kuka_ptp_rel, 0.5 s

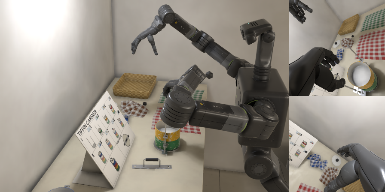R joints 113 44 -71 84 -102 97 -142, 538 -254 455, 0 0 -100, 100 0 0, 96, tips 15 -12 123, 21 106 124, 4 106 125, -13 107 122, -28 104 102. L joints 109 26 -87 127 66 -62 62, 354 -66 299, 15 -13 -98, -63 76 -20, 45, tips 15 -17 124, 21 -77 125, 4 -77 125, -13 -78 122, -28 -79 110. Torso joints 300. Base. Camera 243 1237 954, 18 -88 -44, -98 -20 0

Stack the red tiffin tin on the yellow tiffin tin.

R: PTP_REL {A1 -0.23, A2 0.24, A3 -0.01, A4 0.22, A5 -0.01, A6 -0.17, A7 0.01}
L: PTP_REL {A1 -6.11, A2 17.84, A3 1.66, A4 -5.35, A5 27.29, A6 11.76, A7 -49.63}
L: GRIP(44.9)
SET_torso({t1 1.4})
